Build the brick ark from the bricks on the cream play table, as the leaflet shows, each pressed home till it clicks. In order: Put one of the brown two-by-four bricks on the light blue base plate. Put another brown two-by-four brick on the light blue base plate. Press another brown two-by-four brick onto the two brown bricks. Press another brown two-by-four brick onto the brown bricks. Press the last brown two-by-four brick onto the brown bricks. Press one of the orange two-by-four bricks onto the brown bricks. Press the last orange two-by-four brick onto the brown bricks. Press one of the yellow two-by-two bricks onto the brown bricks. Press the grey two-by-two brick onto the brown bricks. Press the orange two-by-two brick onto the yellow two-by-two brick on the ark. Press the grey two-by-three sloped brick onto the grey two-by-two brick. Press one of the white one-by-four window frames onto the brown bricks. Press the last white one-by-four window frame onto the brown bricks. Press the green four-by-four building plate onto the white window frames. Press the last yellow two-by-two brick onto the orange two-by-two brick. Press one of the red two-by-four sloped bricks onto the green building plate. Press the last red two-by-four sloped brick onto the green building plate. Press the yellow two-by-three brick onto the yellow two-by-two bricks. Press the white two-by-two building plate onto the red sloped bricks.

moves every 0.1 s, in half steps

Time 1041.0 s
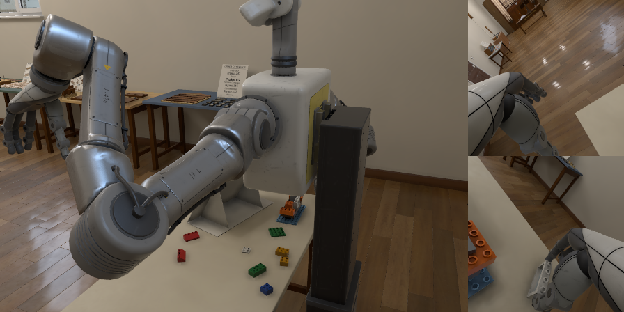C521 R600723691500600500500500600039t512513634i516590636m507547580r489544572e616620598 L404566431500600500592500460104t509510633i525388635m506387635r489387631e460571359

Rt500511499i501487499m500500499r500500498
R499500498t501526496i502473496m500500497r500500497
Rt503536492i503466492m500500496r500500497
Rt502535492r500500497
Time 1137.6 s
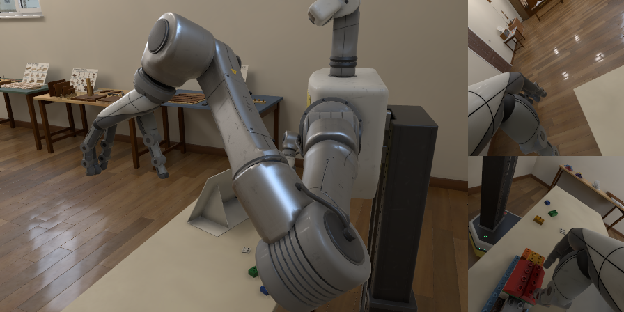C521 R560699664509600495457500410022t514523634i516575635m507547580r489543571e592585644 L453566405500600500597500476104t509510633i525388635m506387635r489387631e521571343

Rt501507500i500493500
Rt501509500i500495500
Rt500501500i501496499
Rt500511497i502484496m500500498r500500498
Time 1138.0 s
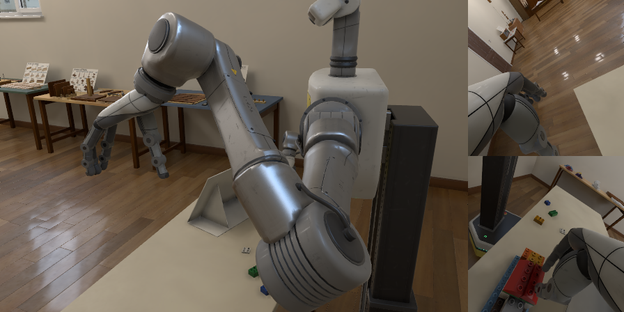C521 R560699664509600495457500410011t515530634i517567635m507547580r489543571e592585644 L454566404500600500597500476104t509510633i525388635m506387635r489387631e521571343

Rt500501500i500499500m499500500r500501500
Rt500502501m500500501r500500501
Rt500499502m500500501r500500501
Rt500509498i501491498m500500498r500500499
